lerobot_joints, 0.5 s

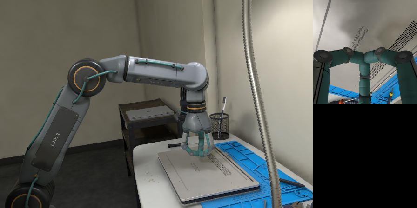R joints 47 27 77 -26 90 -27, 417 -386 63, 1 0 -100, 69 -73 1, 0, tips 0 -8 133, 6 3 135, -7 4 134. Torso joints 180. Camera -351 -744 442, 81 54 -23, 53 -84 -9
{"j1.pos": 47.2, "j2.pos": 27.1, "j3.pos": 77.3, "j4.pos": -26.3, "j5.pos": 89.6, "j6.pos": -27.1, "grip.pos": 0, "thumb_x.pos": 0.0, "thumb_y.pos": -8.4, "thumb_z.pos": 133.3, "index_x.pos": 6.1, "index_y.pos": 2.8, "index_z.pos": 134.6, "middle_x.pos": -6.6, "middle_y.pos": 3.5, "middle_z.pos": 134.5, "t1.pos": 180.3}

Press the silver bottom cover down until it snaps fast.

{"j1.pos": 47.2, "j2.pos": 28.0, "j3.pos": 81.2, "j4.pos": -24.0, "j5.pos": 83.4, "j6.pos": -24.7, "grip.pos": 0, "thumb_x.pos": 0.0, "thumb_y.pos": -6.6, "thumb_z.pos": 132.0, "index_x.pos": 0.7, "index_y.pos": 0.3, "index_z.pos": 131.1, "middle_x.pos": -1.3, "middle_y.pos": 1.0, "middle_z.pos": 131.0, "t1.pos": 180.3}
